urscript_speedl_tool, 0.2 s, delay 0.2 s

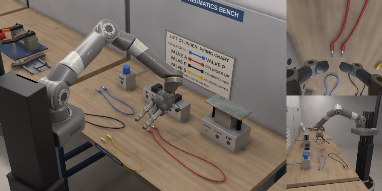R 76 1301 1806, -25 95 20, -73 -6 -68, 22, tips 0 -24 158, 30 125 157, 0 22 160, -30 125 157. Base. Camera 1401, 0 54 84, 100 0 0

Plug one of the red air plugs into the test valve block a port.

speedl(in_tool([0.030, -0.019, 0.121, -0.26, 0.04, -0.38]), a=5)
rq_move(218)
set_thumb([0.000, 0.000, 0.000])
set_index([0.000, 0.000, 0.000])
set_middle([0.000, 0.000, 0.000])
set_ring([0.000, 0.000, 0.000])
set_base([0.000, 0.000, 0.00])
